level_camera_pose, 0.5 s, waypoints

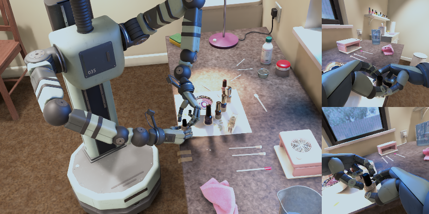R 23 928 974, 44 43 79, 87 1 -49, 24, tips 12 20 104, 20 57 105, 6 56 105, -8 37 46. L 25 896 982, -43 67 -60, -81 0 58, 30, tips 13 -18 104, 20 -60 106, 6 -61 105, -9 -34 55. Camera 955, -5 64 77, 100 8 0
R506732494544543579587501451024t500500500i500500500m500500500r500500500 L506724496457567440419500558030t500500500i500500500m500500500r500500500

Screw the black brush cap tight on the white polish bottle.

R506732494544543579587501451030t500496500i500504500m500504500
